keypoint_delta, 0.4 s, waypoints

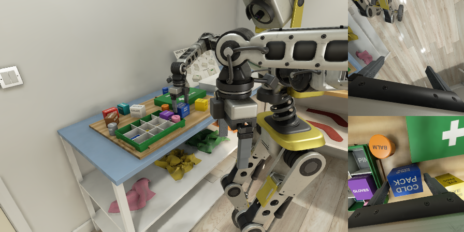R -1 453 1028, 0 100 0, 62 0 79, 91. L 105 272 385, 0 100 0, 10 0 -100, 110. Base. Camera 519, -4 44 90, 100 9 0

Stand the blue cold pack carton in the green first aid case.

R500502500513499517487499484 L500500500 B500500500
